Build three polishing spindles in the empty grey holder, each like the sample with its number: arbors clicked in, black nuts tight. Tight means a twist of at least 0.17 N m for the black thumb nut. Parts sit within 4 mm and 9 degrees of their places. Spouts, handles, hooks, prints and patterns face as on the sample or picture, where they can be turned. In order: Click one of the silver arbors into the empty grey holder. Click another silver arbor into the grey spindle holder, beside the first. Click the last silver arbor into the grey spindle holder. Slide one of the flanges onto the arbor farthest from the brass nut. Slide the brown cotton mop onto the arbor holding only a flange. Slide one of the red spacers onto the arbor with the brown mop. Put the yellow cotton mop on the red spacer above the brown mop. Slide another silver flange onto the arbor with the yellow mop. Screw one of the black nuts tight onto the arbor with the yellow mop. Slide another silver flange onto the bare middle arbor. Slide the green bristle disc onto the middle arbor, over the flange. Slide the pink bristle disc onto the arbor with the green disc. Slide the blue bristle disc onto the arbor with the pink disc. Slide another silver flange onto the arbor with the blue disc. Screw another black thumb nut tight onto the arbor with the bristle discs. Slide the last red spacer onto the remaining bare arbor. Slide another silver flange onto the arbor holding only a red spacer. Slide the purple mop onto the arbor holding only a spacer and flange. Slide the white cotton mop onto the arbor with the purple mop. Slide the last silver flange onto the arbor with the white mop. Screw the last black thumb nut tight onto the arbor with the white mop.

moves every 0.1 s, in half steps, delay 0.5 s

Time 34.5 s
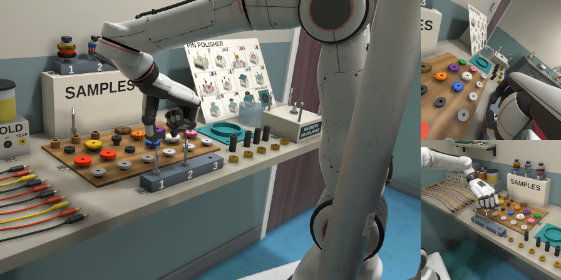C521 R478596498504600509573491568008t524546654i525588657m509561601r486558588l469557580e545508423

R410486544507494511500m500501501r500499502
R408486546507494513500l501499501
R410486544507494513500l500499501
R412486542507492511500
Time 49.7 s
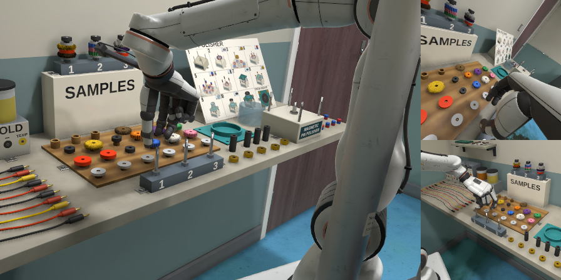C521 R473592489491599507536497593043t522533677i533597678m509598678r486557594l469556584e563505415

R446512475496484498500t499500500i500502500m500501500r500500501
R446512473496484496500
R448514473496484496500t500499501
R465518483498490498500m500501501
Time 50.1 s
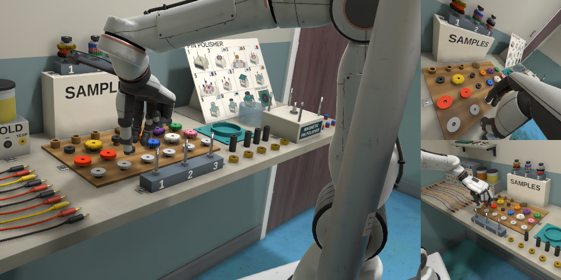C521 R460595483496600503524498597036t522537676i533594678m509594677r486557593l470556584e554506417

R487520493500496500500
R498512498500498502500
hold
hold
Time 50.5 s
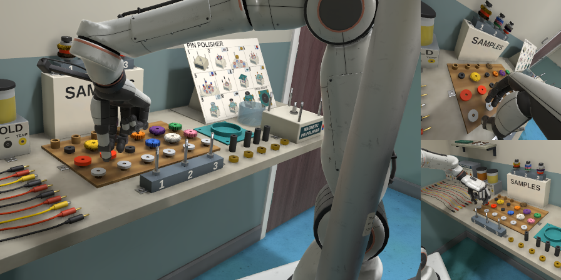C521 R448598477500600501512499599036t521538676i533595678m509595677r486557594l470556584e545508418

hold
hold
R504506500
R504516500
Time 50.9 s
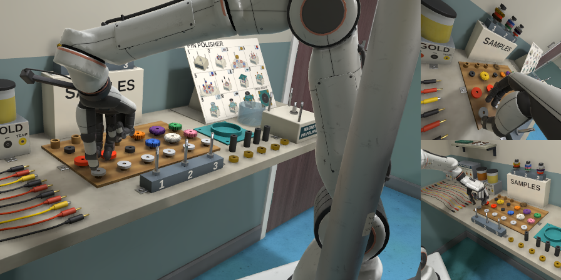C521 R444602476501600500508500600037t521538677i533596678m509596678r486557594l470556584e543509419

R502526500
R502530498
R502524498
R504518500
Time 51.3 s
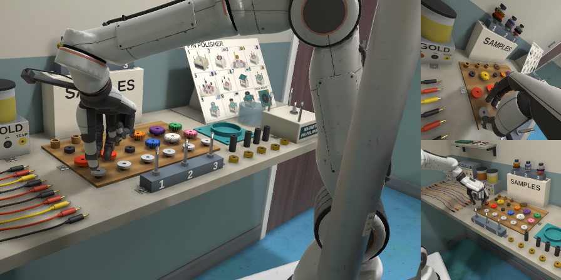C521 R445603476500600500508500600037t521538677i533596678m509596678r486557594l470556584e543509419

R502508500
R502502500
hold
hold
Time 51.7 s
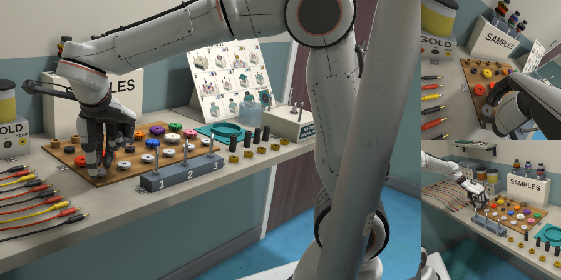C521 R445609476500600500508500600037t521538677i533596678m509596678r486557594l470556584e541509419

Rt500506500i500496501m500494500
hold
Rt500506500i500495500m500494500
Rt500501499i500493499m500498499
Ri500493499m500499499
Rt500505499i500498500m500497499r500500499
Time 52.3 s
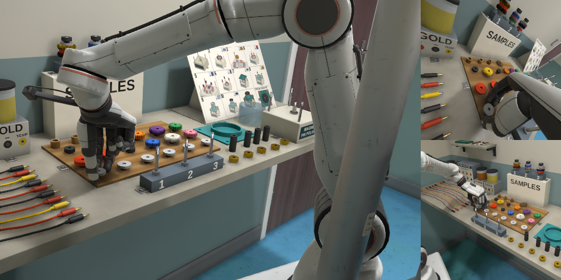C521 R445610476500600500508500600036t521538677i533596678m509596678r486557594l470556584e541509419

Rt501513498i499498499m500495499r500500496l500500498
Rt501515497i499497499l501500496
R502492500i499495498m500494498r500500496
R502480500i499494498m500493497r500500496l501501496
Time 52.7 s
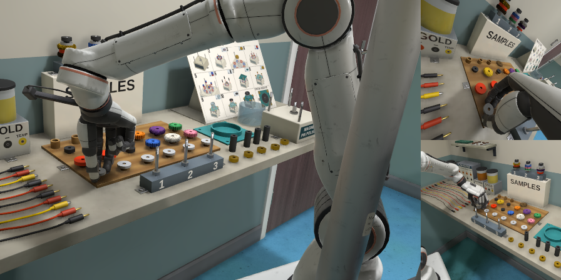C521 R445610476500600500508500600027t521541677i534590678m509590678r486557594l470556584e541509419

R508458501i499493498r500500496l501501496
R518436500r500501496
R542430498t501513496r500501496l500501497
R568438498t501514496m499493497r500501496l500500497
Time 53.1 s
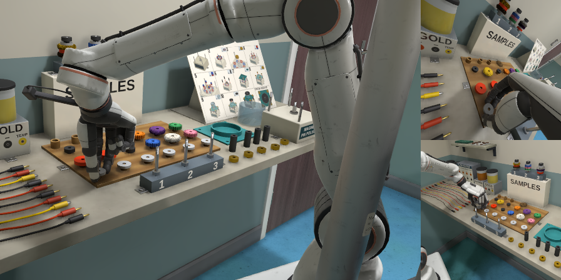C521 R445610476500600500508500600025t522544677i534590678m509590678r486557591l470556581e541509419

R589450498t501515496i499493498m499492497r499501496l500501497
R597458496t501516496i499492498r499501497l500501497
R597464496r499502498
R593468496r500502498l500501498
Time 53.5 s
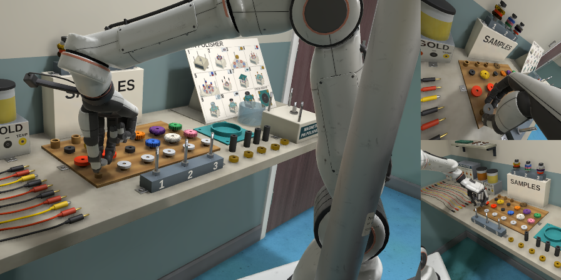C521 R447600476500600500508500600025t522544677i534590678m509589678r486557586l471557577e548507417

R569482496l500501499
R538504499
R516516501r499502499
hold
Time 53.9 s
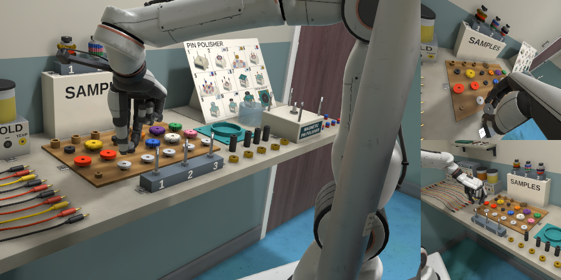C521 R466589475499600500508500600024t522544677i534590678m508589678r486558581l470558573e569504412

hold
hold
hold
R502502500t501521494i498489497m500489496
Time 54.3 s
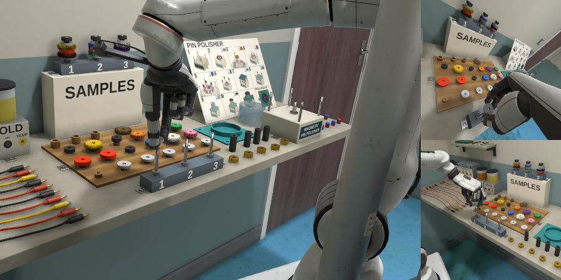C521 R478587474499600500508500600024t522544677i534590678m508589678r486560580l469559572e578505410

R502504498t502523493m500488495
R500506498
R500508500
R502508500
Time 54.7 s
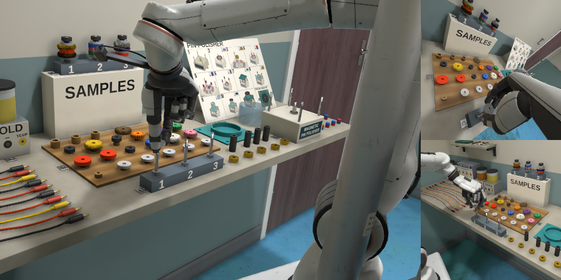C521 R478588474500600500508500600024t522544677i534590678m508589678r485561579l469560572e577505410

R504506500
R502506500
R502508500
R502508500
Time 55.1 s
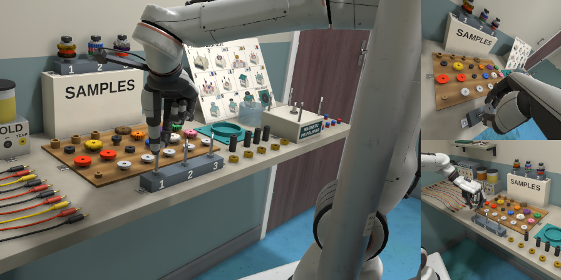C521 R478590474500600500508500600024t522544677i534589678m509589678r485561579l469560572e577505410

R502508500
R502510500
R502510500
R502510502
